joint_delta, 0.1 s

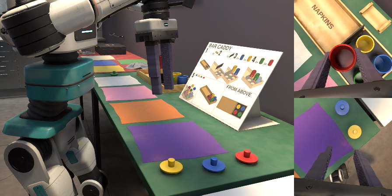R joints 90 55 -68 108 -91 109 -105, 455 -282 198, 13 -5 -99, -40 -92 0, 51. L joints -18 116 13 114 88 -86 118, 383 504 155, 3 43 -90, 100 -8 -1, 55. Torso joints 362. Base. Camera 513 -923 361, -15 95 -29, 99 16 1

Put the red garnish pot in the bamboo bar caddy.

R500501500500500500500500 L453496498517473538541495 B500500500
